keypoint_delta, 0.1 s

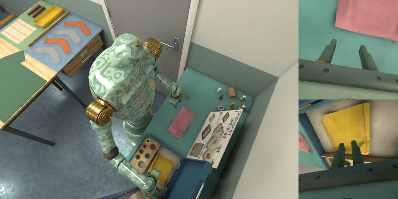R -21 1200 41, 23 91 33, -49 40 -77, 16. L 150 1190 530, 17 98 -11, -56 0 -83, 54. Base. Camera 1288, -5 90 44, 100 6 0

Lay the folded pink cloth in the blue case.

R500500502501500498501500498 L500500500 B500500500
